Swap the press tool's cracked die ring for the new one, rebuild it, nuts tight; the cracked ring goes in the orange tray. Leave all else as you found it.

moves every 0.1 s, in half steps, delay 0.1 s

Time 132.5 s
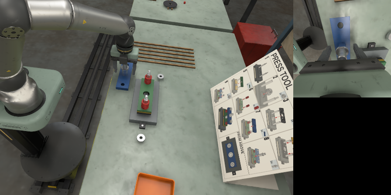C552 R491659403500600500600500492073e431563346

R500520500
R498510501
hold
hold
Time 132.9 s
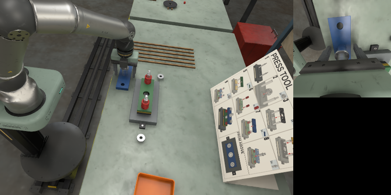C552 R491663403500600500600500492073e433564346

R500500500500500500460
R500500500500500500460
R500500500500500500460
R500500500500500500490
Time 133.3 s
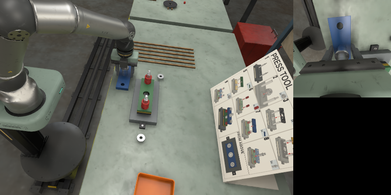C552 R491663403500600500600500492056e433564346

R500500500500500500490
R500500500500500500490
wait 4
R500484500
R500466500
R500448500
R500436500
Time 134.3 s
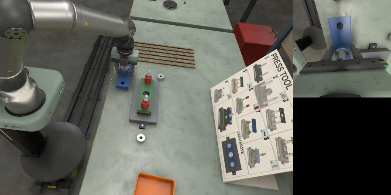C552 R491659402499600500600501492056e432563346

R502428496
R508424491
R521420472e480492489
R533418453
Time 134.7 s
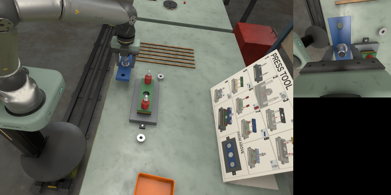C552 R492645401499600500600501492056e425559347

R543424435
R551436429
R553450420
R555460419
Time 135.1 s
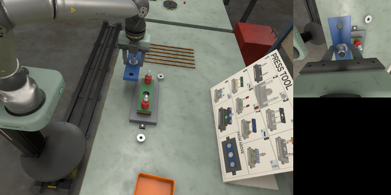C552 R502631386499600500600501492056e424560343

R553470420
R552478426
R538490443
R524500465
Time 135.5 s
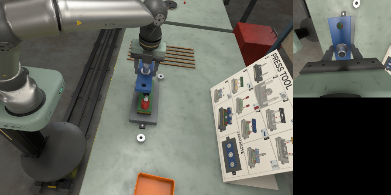C552 R514626369499600500600501491056e429565337

R510500485
hold
hold
hold
hold
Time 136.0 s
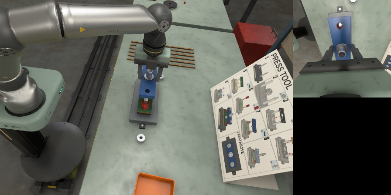C552 R516628366500600500600500492056e431567336

hold
R498490501
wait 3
R498518501e503506489
R498544501
R497542499
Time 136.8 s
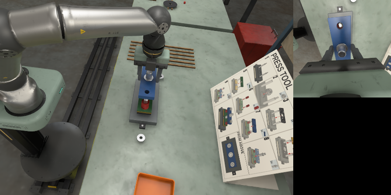C552 R516632366500600500600500492056e431567335

R497520499
R497506499
R498504501
R498502501
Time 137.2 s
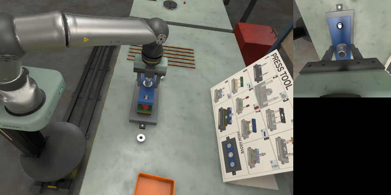C552 R516638366500600500600500492056e432568333

R498502501
hold
hold
R497502499500500500517
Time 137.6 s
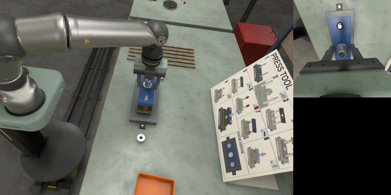C552 R516640366500600500600500492056e432569333

hold
hold
hold
R500496500
R500476500
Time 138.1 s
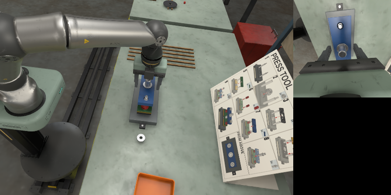C552 R515640366500600500600500492073e432569333

R501452502
R505438513
R515440530500500500475
R529466557
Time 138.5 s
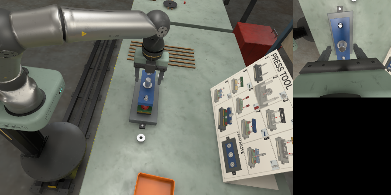C552 R516629368500600500600500491073e433567337

R539498579e556526537
R542530589e563536537
R540548585e563538540
R539560579e558540540
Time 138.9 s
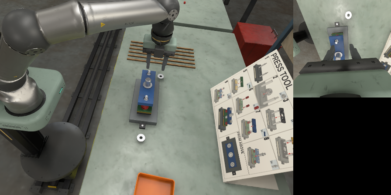C552 R523629383500600500600500491048e442572343

R536570574
R530580564
R526586552
R516576532
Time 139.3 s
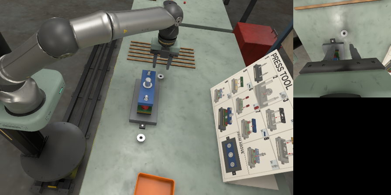C552 R532647400499600500600501491048e457583354

R507556517
R503530505
hold
hold
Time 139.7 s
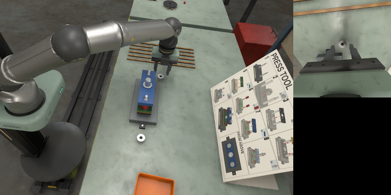C552 R534657404500600500600500491048e459586354

hold
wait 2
R502500499
hold
hold
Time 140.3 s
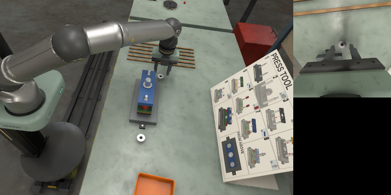C552 R534657404500600500600500491048e459586354

hold
R500522500
R500540500e508516491
R500538500
R500522500
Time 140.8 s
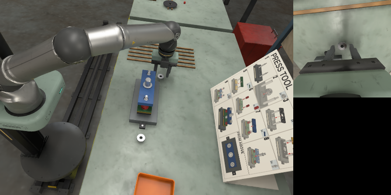C552 R534662404500600500600500491048e460588354

R498510501
hold
hold
R502500499500500500460
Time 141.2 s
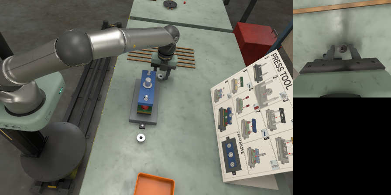C552 R534665404500600500600500491048e461589353

R502500499500500500460
R500500500500500500467
hold
hold
hold
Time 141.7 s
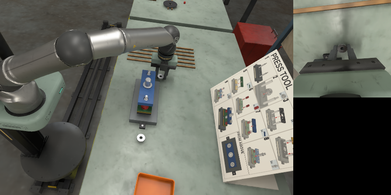C552 R534665404500600500600500491031e461589353

R500480500
R499458498500496500500
R494432494500474500500
R491416489500450500500
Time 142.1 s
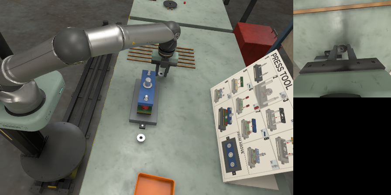C552 R534658403500600500600500495031e460587354

R483410480500432500500e478480478
R476416470500420500500
R468422456500416500500
R461432449500416500500
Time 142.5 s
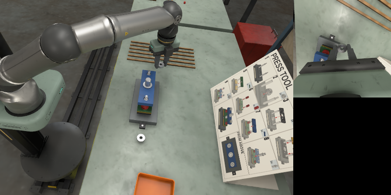C552 R529639398501600500588499548031e455582349

R454448441500416500500e459480441
R450464439499416503500e460490435
R460484451499416503500e472502444
R475502468500422500500
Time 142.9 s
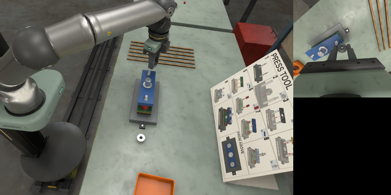C552 R519629385500600500542500591031e445578337

R488508484500452500500
hold
R501502502500498500500
hold
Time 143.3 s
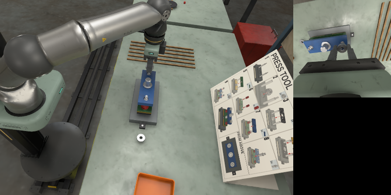C552 R517630382500600500514500599031e443579331

hold
R500506500
R500514500
R500518500
R500520500
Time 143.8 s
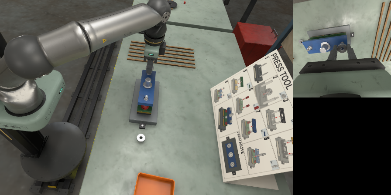C552 R517632382500600500514500599031e443579330

R500520500
R500516500
hold
R499504498
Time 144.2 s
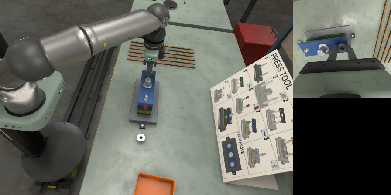C552 R517636383500600500514500599031e444580329

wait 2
R499504498501548502500
R499504498501598502500e487474521
R499504498498618501500
R499504498498620501500
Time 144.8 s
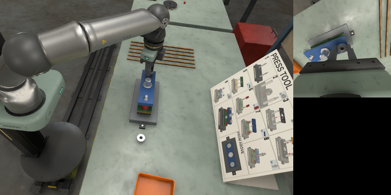C552 R517636383500600501547499588031e442577332

R499504498498620501500e485470530
R499504498498618501500
R499504498501618502500
R499504498501618502500
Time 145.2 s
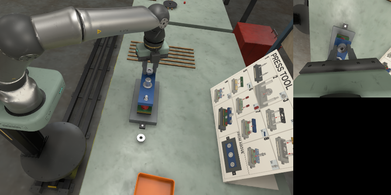C552 R517636383501600500598499517031e438570339

R499504498498620501500e489480532
R499504498499620503500
R499504498499618503500
R499504498498618501500
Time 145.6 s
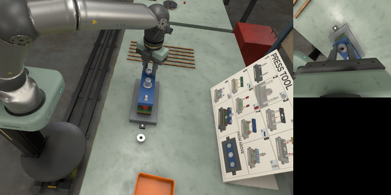C552 R517636383500600501575500434031e435565346

R499504498500618500500
R499504498501620502500e494490525
R499504498501620502500
R499504498500618500500
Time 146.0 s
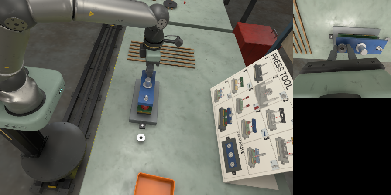C552 R517636383500600500483500401031e432561354

R499504498500618500500
R499504498501618502500e496496521
R499504498501618502500
R499504498500618500500
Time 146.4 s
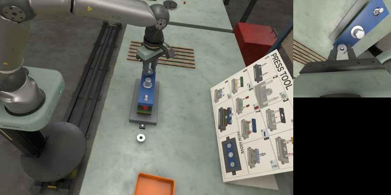C552 R517636383500600500419500442031e431560359

R499504498498620501500
R499504498498620501500
R499504498500618500500e497496515
R499504498500618500500
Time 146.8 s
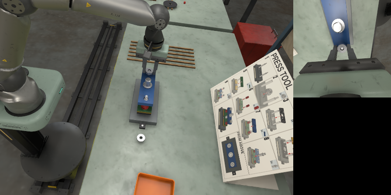C552 R517636383500600500404500528031e430559364

R499504498499620503500
R499504498499610503500
R499504498500568500500
R499504498500524500500
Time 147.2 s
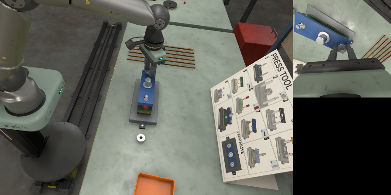C552 R517636383500600500465500594031e430558369

hold
hold
R499504498500450500510
R499502498500400500500
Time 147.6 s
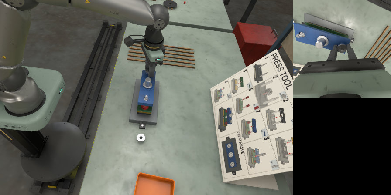C552 R517636383500600500469500595031e429558369

R500500500500384500500e506504475
R501498502500382500500
R500498500500382500500
R500498500500382500500
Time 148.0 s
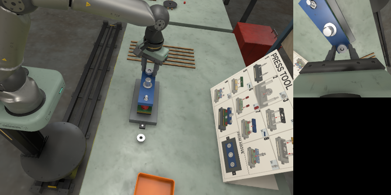C552 R517636382500600500410500543041e430559364

R500500500500382500500
R500500500500382500500e505508474
R498500501500384500500
R500500500500384500500
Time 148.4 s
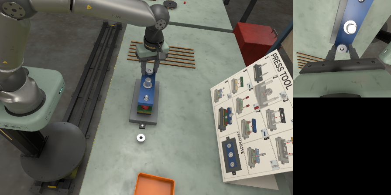C552 R517636383500600500410500456041e431560360

R500500500500382500500
R500500500500382500500e510510469
R500502500500382500500
R500502500500384500500
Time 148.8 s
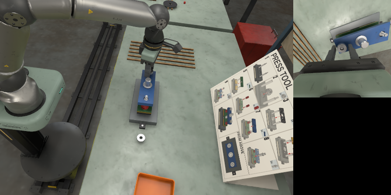C552 R517636382500600500479500402041e432562354

R500500500500384500500
R500500500500382500500e511518468
R500500500500382500500
R500500500500382500500
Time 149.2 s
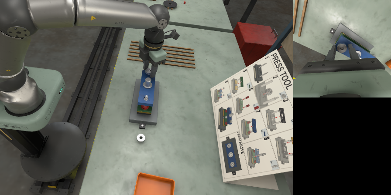C552 R517636382500600500572500430041e435566346

R500500500500382500500e514522464
R500502500500384500500
R500502500500384500500
R501500502500382500500e517530465
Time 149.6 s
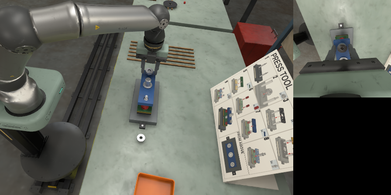C552 R517636382500600500600500501041e437569340

R500500500500382500500
R499500498500384500500
R498500501500382500500e519534468
R502502499500398500460
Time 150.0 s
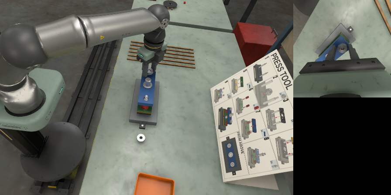C552 R517636382500600500562500579041e441576333

R502502499500482500500
R499500503500572500500
R497500499500612500500e480468525
R497500499500620500500
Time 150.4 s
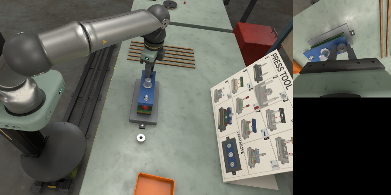C552 R517636382500600500548500588031e442577332

R497500499498620501500
R497500499498620501500e482470533
R498500501500620500500
R500498500501620502500
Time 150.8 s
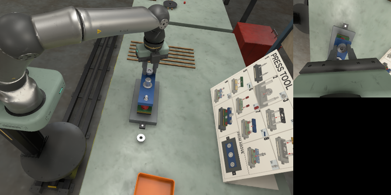C552 R517636382500600500598500518030e438570339

R500498500501620502500
R500498500500620500500e489480532
R500498500500620500500
R500498500500618500500
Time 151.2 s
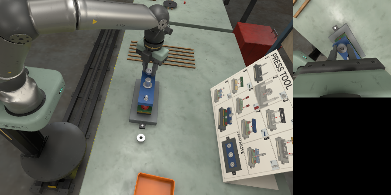C552 R517636382500600500575500433030e435565346

R500498500500618500500
R500498500500618500500e495490526
R500498500500618500500
R500498500500616500500
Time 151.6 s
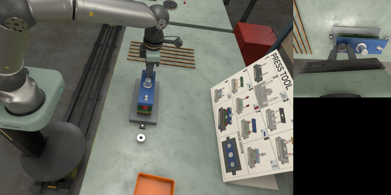C552 R517636383500600500494500400030e433562353

R499498498500616500500
R499498498500618500500
R499498498500618500500
R499498498500618500500e496496516
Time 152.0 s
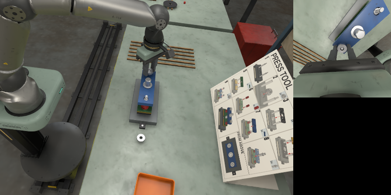C552 R517636383500600500418500442030e431560359

R499498498500618500500
R499498498500618500500
R499498498500618500500
R499498498500618500500
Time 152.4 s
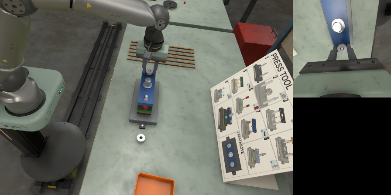C552 R517636383500600500404500528030e430559364

R499498498500618500500
R499496498500610500500e498498513
R499496498500568500500
R499496498500522500500
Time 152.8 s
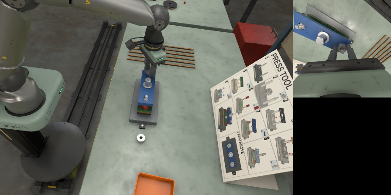C552 R517636383500600500466500594030e430558368

hold
R499496498500500500500
R499496498500492500510
R499498498500450500500
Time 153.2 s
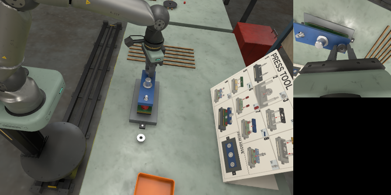C552 R517636383500600500470500595030e430558368

R497500499500406500500
R498502501500386500500
R500502500500382500500
R500502500498382501500e508506474
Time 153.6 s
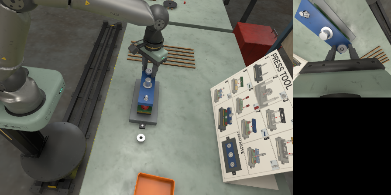C552 R517636382501600500422500562040e430558366

R500502500500382500500
R500500500501382502500
R501500502500382500500
R502500499500382500500
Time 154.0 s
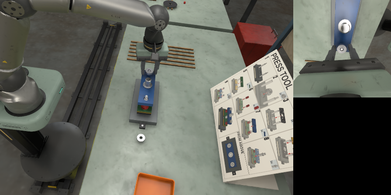C552 R517636382500600500403500477040e431560361

R499500498500382500500e507508473
R500500500500382500500
R500500500500382500500
R501500502500384500500
